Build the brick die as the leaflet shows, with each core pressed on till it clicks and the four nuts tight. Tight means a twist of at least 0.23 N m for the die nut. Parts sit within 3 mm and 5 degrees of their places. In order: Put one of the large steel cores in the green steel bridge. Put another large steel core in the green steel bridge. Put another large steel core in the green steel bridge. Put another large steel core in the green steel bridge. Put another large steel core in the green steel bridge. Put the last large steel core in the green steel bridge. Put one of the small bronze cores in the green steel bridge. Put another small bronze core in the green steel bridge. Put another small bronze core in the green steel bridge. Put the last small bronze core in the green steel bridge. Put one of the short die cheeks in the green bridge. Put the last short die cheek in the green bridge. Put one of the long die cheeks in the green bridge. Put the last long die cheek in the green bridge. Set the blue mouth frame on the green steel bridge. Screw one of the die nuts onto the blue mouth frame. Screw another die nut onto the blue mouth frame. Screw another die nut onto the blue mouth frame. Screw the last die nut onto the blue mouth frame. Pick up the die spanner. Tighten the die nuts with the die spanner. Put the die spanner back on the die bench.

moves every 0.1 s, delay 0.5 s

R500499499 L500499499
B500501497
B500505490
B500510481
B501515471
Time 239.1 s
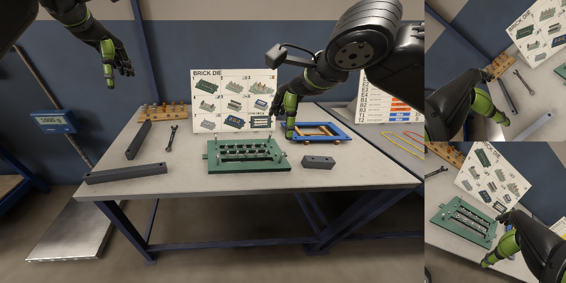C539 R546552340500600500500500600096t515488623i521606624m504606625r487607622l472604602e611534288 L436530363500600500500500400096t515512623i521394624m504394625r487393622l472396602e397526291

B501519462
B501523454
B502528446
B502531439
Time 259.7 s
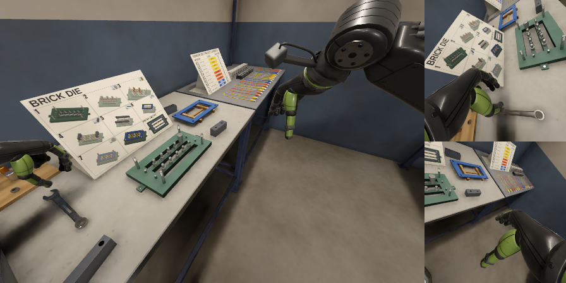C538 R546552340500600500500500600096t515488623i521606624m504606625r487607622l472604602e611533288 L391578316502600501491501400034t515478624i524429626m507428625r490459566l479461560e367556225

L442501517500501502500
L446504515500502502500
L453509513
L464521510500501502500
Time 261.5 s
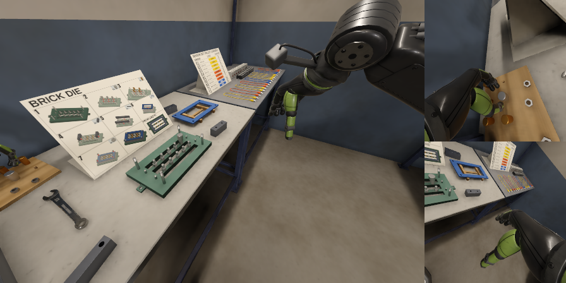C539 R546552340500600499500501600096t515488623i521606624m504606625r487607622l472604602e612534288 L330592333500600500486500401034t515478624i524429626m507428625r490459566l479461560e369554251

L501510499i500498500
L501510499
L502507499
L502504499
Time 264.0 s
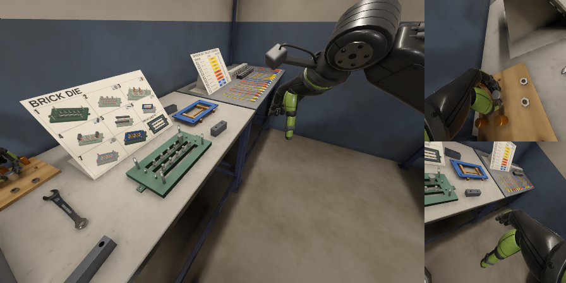C539 R546552340500600500500500600096t515488623i521606624m504606625r487607622l472604602e612534288 L331599333500600500486500401018t515471624i524439626m506438625r491459562l479461556e368555249

L529453490t502480494i498511496m500508496r500499498l500499498
L543469485
L553484482r500499499l500499499
L560493481m499508497l500499499
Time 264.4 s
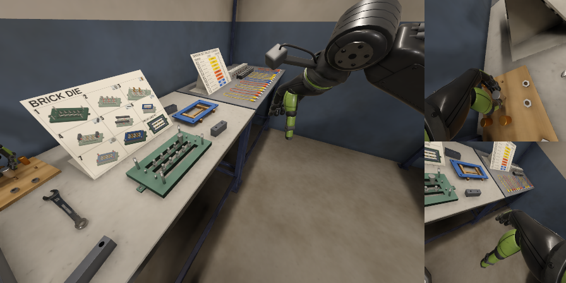C539 R546552340500600499500501600096t515488623i521606624m504606625r487607622l472604602e612534288 L332590333500600500486500401018t515471624i524439626m506438625r490460559l479460554e368553250

Re499500501 L564497480e500508470
L565499480r499499499e502509476
L566499480e502507481
L566500479499501499500
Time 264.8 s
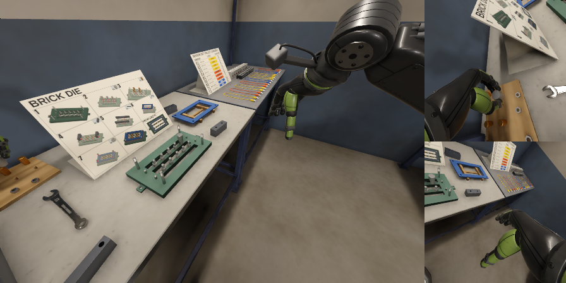C539 R546552340500600499500501600096t515488623i521606624m504606625r487607622l472604602e612534288 L349575328499600501485501401017t515471624i524439626m507438625r490459557l478459552e367553238

L566499480
L567499481
L566499486499501498500
L568499497
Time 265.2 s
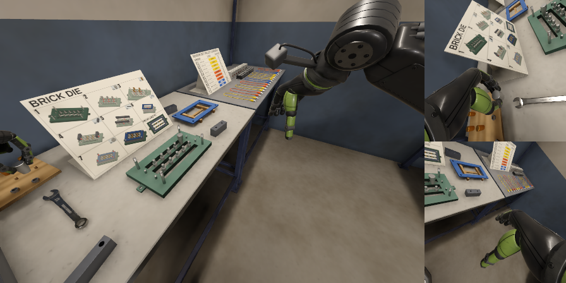C539 R546552340500600499500501600096t515488623i521606624m504606625r487607622l472604602e612534288 L377575319499600501486501401017t514471624i524439626m506438625r490457556l478458551e367556226

L565499512
L558500530
L552500542500501500500e512483573
L548499548e519483571
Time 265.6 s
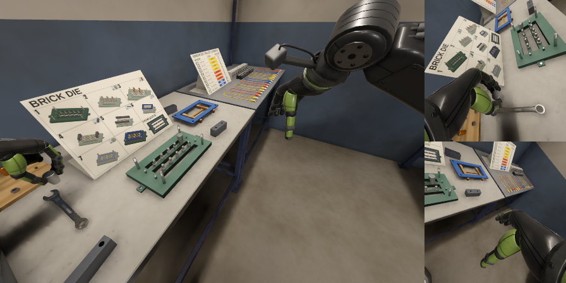C538 R546552340500600500500500600096t515488623i521606624m504606625r487607622l472604602e611534288 L405575311499600500485500401017t514471624i524439626m506438625r490457556l478458551e367556226

L545498550e525486566
L545499551e531488562
L545499550e536491557
L544499550e540491551
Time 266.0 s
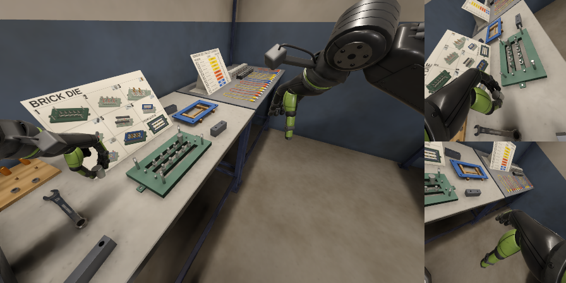C539 R546552340500600500500500600096t515488623i521606624m504606625r487607622l472604602e611534288 L430575323500600500484499401017t514471624i524439626m506438625r490457556l478458551e369549253

L544499551
L543499551
L541504548501501500500
L533514540
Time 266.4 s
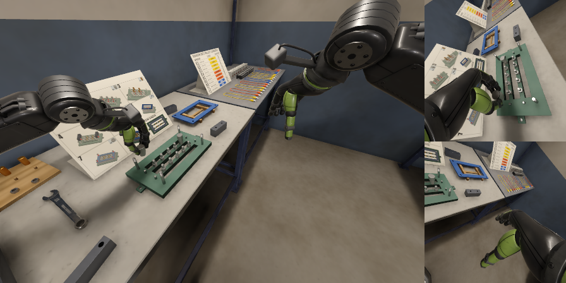C539 R546552340500600500500500600096t515488623i521606624m504606625r487607622l472604602e611534288 L450575345500600499484499401017t514471624i524439626m506438625r490457556l478458551e382544281

L524523529
L510523515
L501519505
L497510500
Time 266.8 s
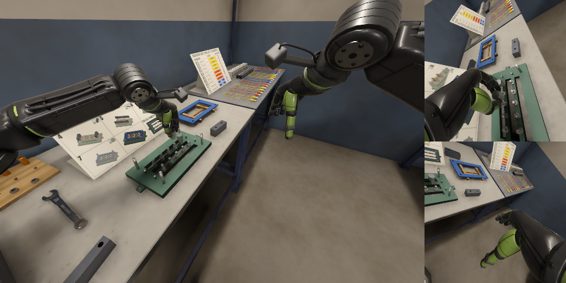C539 R546552340500600500500500600096t515488623i521606624m504606625r487607622l472604602e611533288 L469576367500600499483499401017t514471624i524439626m506438625r490457556l478458551e402542300

hold
hold
hold
hold
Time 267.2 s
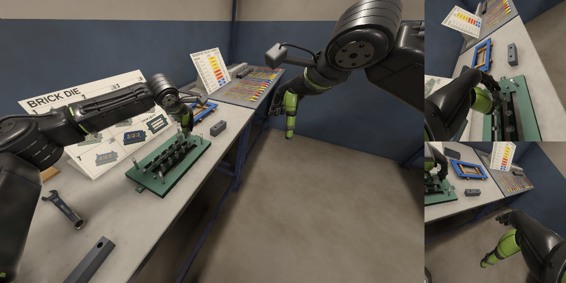C539 R546552340500600499500501600096t515488623i521606624m504606625r487607622l472604602e611533287 L476586375500600499483499402017t514471624i524439626m506438625r490457556l478458551e410546305

hold
L498499499
L497499499
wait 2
L500499499
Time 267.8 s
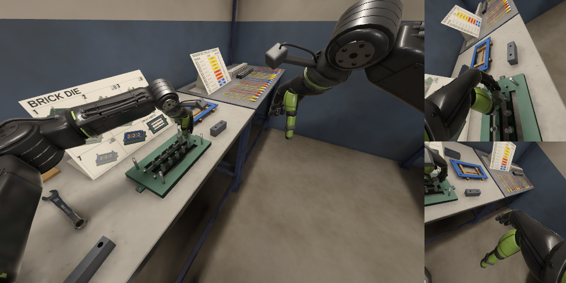C539 R546552340500600500500500600096t515488623i521606624m504606625r487607622l472604602e611533287 L475586375500600500483500401017t514471624i524439626m506438625r490457556l478458551e409547305

L501502499500500498500e500498500
L501504499500500497500e498500499
L499505499e497506499
L499507499e499506500
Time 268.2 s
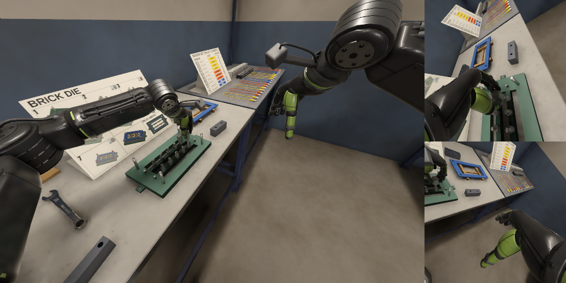C539 R546552340500600499500501600096t515488623i521606624m504606625r487607622l472604602e611533288 L475587375500600500483500401017t514471624i524439626m506438625r490457556l478458551e409547305

L500509499
L500509499
L500508499
L499509499
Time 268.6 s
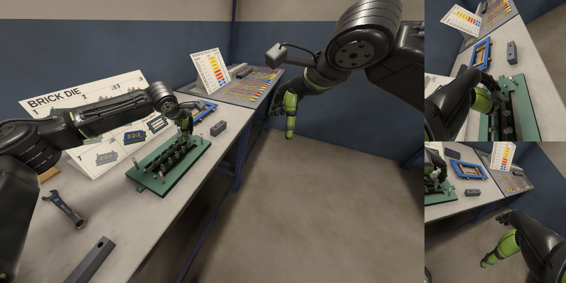C539 R546552340500600500500500600096t515488623i521606624m504606625r487607622l472604602e611534288 L475589375502600500483500402017t514471624i524439626m506438625r490457556l478458551e408548304

L499508499
L499510499
L499511499
hold
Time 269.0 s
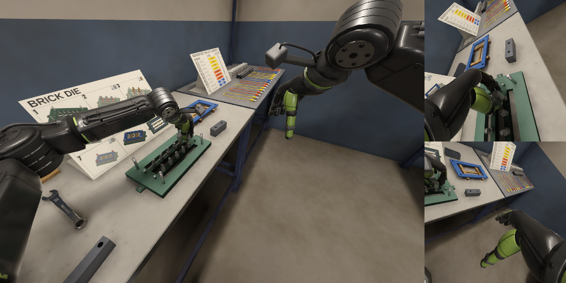C539 R546552340500600499500501600096t515488623i521606624m504606625r487607622l472604602e611533288 L475593375502600500483500401017t514471624i524439626m506438625r490457556l478458551e408550304

L499506499
L499502499
L500499499
L500497499
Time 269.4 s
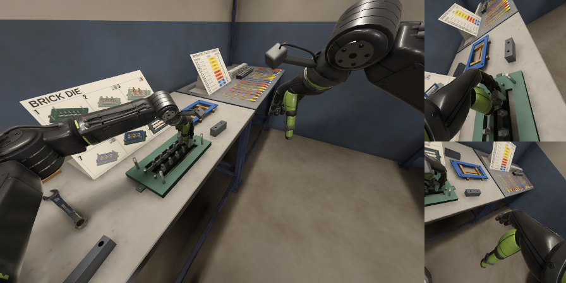C538 R546552340500600500500500600096t515488623i521606624m504606625r487607622l472604602e611534288 L475594376503600501483501401017t514471624i523439625m506439625r490457556l478458551e408551305

hold
hold
Lt501485495i499508497m500505498
Lt500495499i500503499m500502499
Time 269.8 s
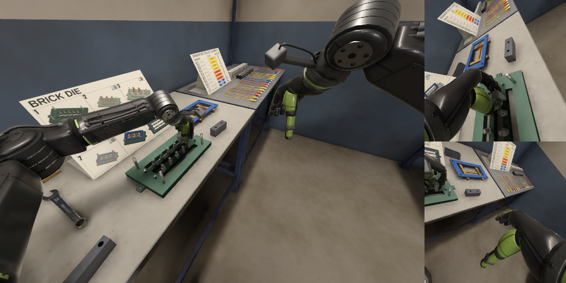C539 R546552340500600499500501600096t515488623i521606624m504606625r487607622l472604602e611534288 L475593375503600500483500401017t514471624i523439625m506439625r490457556l478458551e408550305

Lt500501500i500499500m500499500
Lt500503500i500497500m500497500
Lt500505500i499495500m500495500
Lt501507500i500490500m500491500r500500503l500502504
Lt501504500i500492500m500493500r500501504l500501503
Lt501501500i500496500r500502507l501502506
Lr500501504l501500503
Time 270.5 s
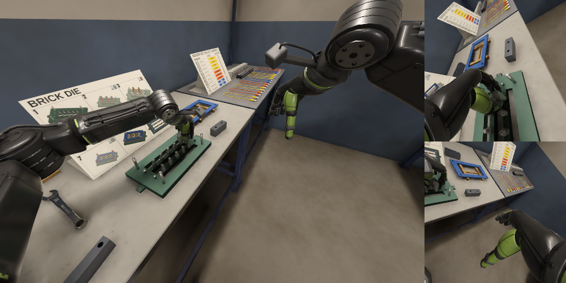C539 R546552340500600500500500600096t515488623i521606624m504606625r487607622l472604602e611533288 L475593375502600500483500401021t514473624i524437625m506437625r490457556l478458551e408550304

Lm501500500r500499503l500500503
L499498499r500500502l500500502
L499495499
L499490499r500500502
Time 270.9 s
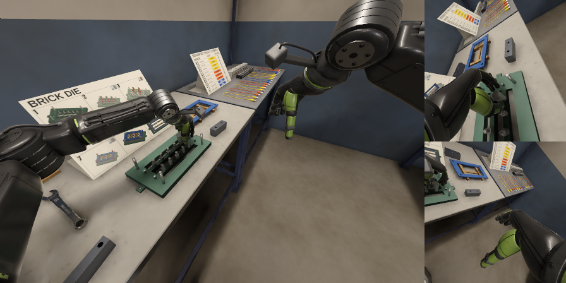C539 R546552340500600500500500600096t515488623i521606624m504606625r487607622l472604602e611533288 L475593375502600500483500401035t515478624i524428625m506428625r490459560l478460555e408550304

L500482499r500500502l501500501
L500472498
L499456498500501500500r500501501e505478500
L497444497e505471498
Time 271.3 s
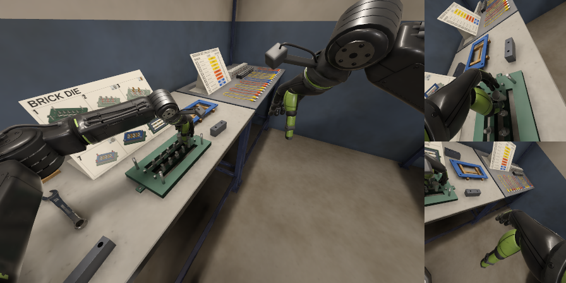C539 R546552340500600499500501600096t515488623i521606624m504606625r487607622l472604602e611533288 L475592375502600500483500401034t515478624i523429625m507428625r490459564l478460558e408550304

L486440491500501500500l500501500
L473447484500501500500
L457465477500502500500
L446483471
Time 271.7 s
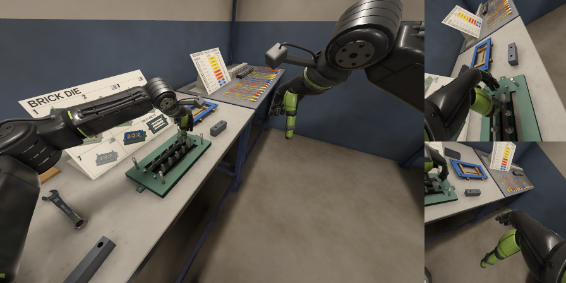C539 R546552340500600499500501600096t515488623i521606624m504606625r487607622l472604602e611533287 L475580375502600500482500402034t515478624i523429625m507428625r490459566l479460559e409544304

L440494469500501500500e454506464
L440498468500501500500e456508460
L441500467e461512459
L442500468499502500500e466514458
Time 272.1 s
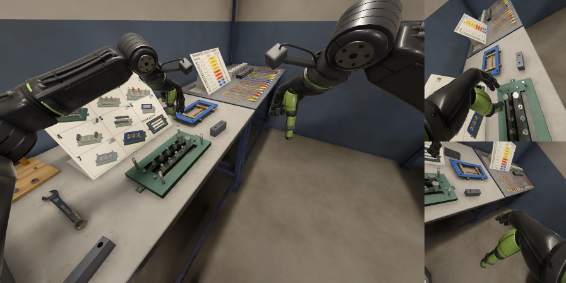C539 R546552340500600500500500600096t515488623i521606624m504606625r487607622l472604602e611534288 L464559369502600500480501402034t515478624i523429625m507428625r490460566l478461559e402536298

L442500468499502501500e470512455
L442500468
L441499468499501501500
L441499470
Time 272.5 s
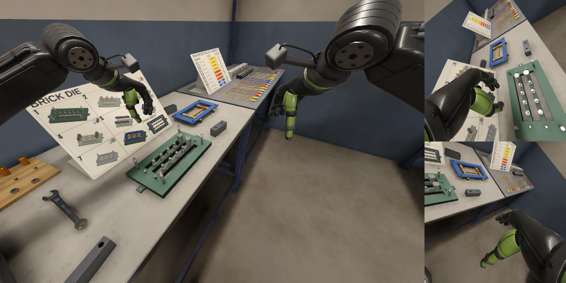C539 R546552340500600500500500600096t515488623i521606624m504606625r487607622l472604602e611534288 L439558355502600501479501402034t515478624i523429625m507428625r490460566l478461559e383540281

L441499472500501500500
L439499473500502500500
L439499476
L439499477499501501500
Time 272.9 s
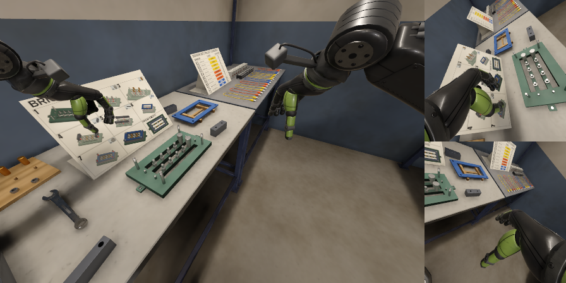C539 R546552340500600499500501600096t515488623i521606624m504606625r487607622l472604602e611534288 L413558341502600500477501403034t515478624i523429625m507428625r490460566l478461559e372546261

L438499478500501501500
L439499479500501501500
L438499478500501501500
L439499479500502501500
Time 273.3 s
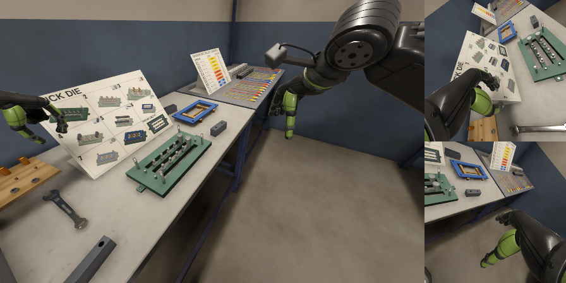C539 R546552340500600500500500600096t515488623i521606624m504606625r487607622l472604602e611534288 L386558330502600500475501403034t515478624i523429625m507428625r490460566l478461559e368550245

L439499479
L440500480499501501500
L448507482499501501500
L456513485e505487517
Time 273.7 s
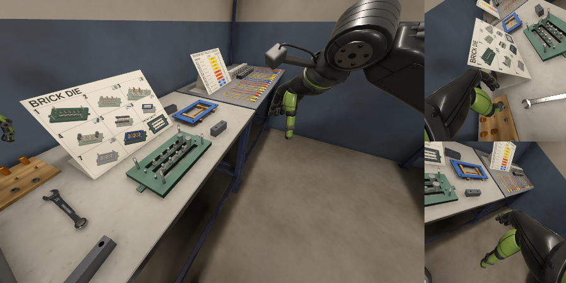C539 R546552340500600500500500600096t515488623i521606624m504606625r487607622l472604602e612534288 L358558321502600501473501404034t515478624i523429625m507428625r490460566l478461559e367552240

L464522488500501502500
L475539491500502502500
L485553494
L492554496
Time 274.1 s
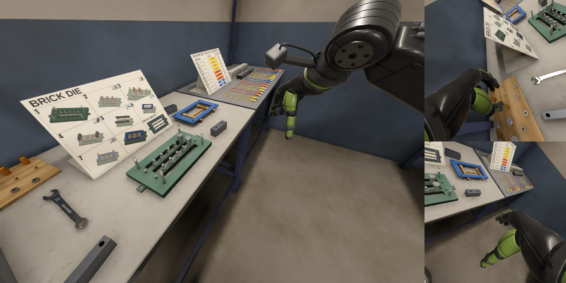C539 R546552340500600500500500600096t515488623i521606624m504606625r487607622l472604602e612534288 L332559312502600501471501404034t515478624i523429625m507428625r490460566l478461559e368549247

L498545499500500502500
L501531500
L502518500
L502508500
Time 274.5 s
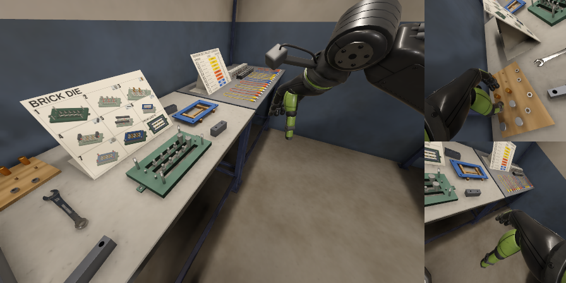C539 R546552340500600500500500600096t515488623i521606624m504606625r487607622l472604602e612534288 L320576308501600500469501405034t515478624i523429625m507428625r490460566l478461559e368550248

hold
hold
hold
hold
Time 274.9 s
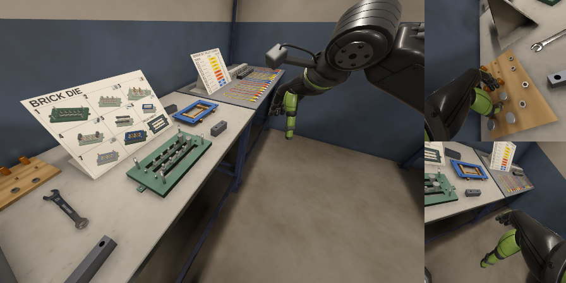C538 R546552340500600500500500600096t515488623i521606624m504606625r487607622l472604602e612534288 L319592308500600500469500405034t515478624i523429625m507428625r490460566l478461559e367554242

L502498500
L503498500
L503498500
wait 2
L501499499t500501500i500498500m500499500
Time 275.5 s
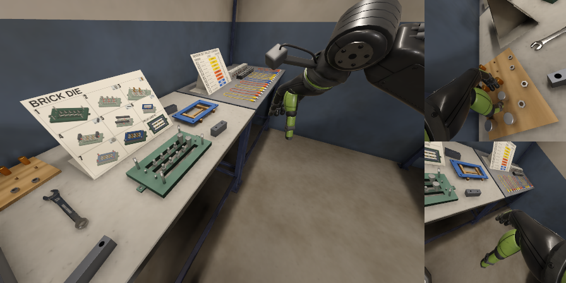C539 R546552340500600500500500600096t515488623i521606624m504606625r487607622l472604602e612534288 L320592308500600500469500405034t515478624i523429625m507428625r490460566l478461559e367554241

L501504499t500503500i500497500m500498500
L502509498
L502511499
L501509499
L501507500
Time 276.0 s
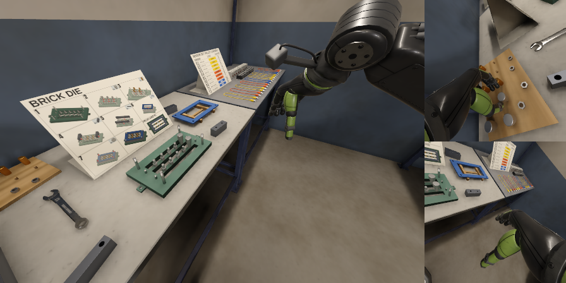C539 R546552340500600500500500600096t515488623i521606624m504606625r487607622l472604602e612534288 L320592308500600500469500405034t515478624i523429625m507428625r490460566l478461559e367554241

L501504500
L501501500
hold
hold
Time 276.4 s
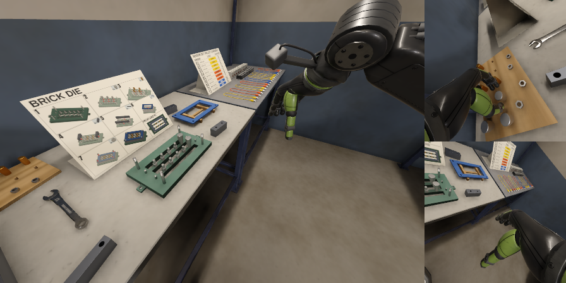C538 R546552340500600500500500600096t515488623i521606624m504606625r487607622l472604602e612534288 L320597308500600500469500405039t515480624i523426625m507426625r490460566l478461559e367554240

Lt500494500i500505500m500505500
hold
Li500505500m500505500
Lt500496500i500505500m500505500
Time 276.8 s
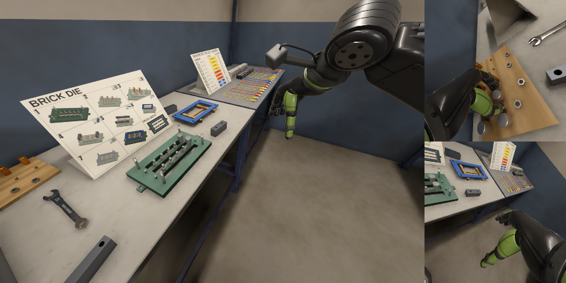C539 R546552340500600500500500600096t515488623i521606624m504606625r487607622l472604602e612534288 L320599308500600500469500405039t515480624i523426625m507426625r490460566l478461559e367554240

Lt500496500i500505500m500505500
Lt500496500i500505500m500505500
Lt500496500i500505500m500505500
Lt500501500i500505500m500505500
Lt500497499i500502499m500501499
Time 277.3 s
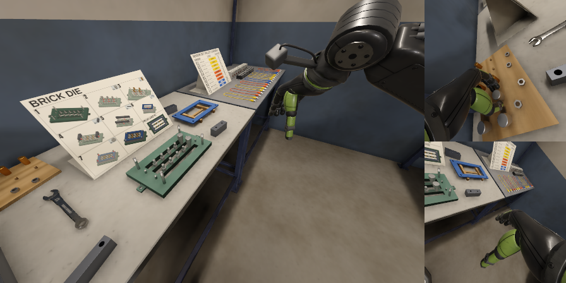C539 R546552340500600500500500600096t515488623i521606624m504606625r487607622l472604602e612534288 L320599308500600500469500405027t515474624i523432626m507433625r490460566l478461559e367554240

L501499499t501488497i499504498m499504498r500500498l501499499
Lt502480494i499506497m499506497r500500497l501500497
Lt502479493i499509497m499508496l501500497
L501497500i499510497m500509496r500500497l501500497
